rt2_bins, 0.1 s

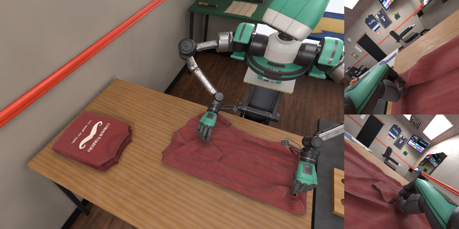R 553 -207 838, 53 1 -85, 85 1 53, 0, tips 17 50 121, 23 58 125, 4 55 125, -13 51 122, -27 53 110. L 651 219 830, 31 1 -95, -95 -10 -31, 0, tips 16 -40 123, 17 -55 125, 7 -45 63, -10 -43 56, -22 -42 51. Base. Camera 1207 -60 1746, -60 -31 -74, -43 90 -3

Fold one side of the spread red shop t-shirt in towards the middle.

0 128 128 128 128 128 128 255 127 124 131 128 130 129 128 130 129 128 129 128 128 129 128 129 128 128 128 129 128 255 127 131 130 127 126 131 128 128 128 128 128 129 128 128 128 128 128 128
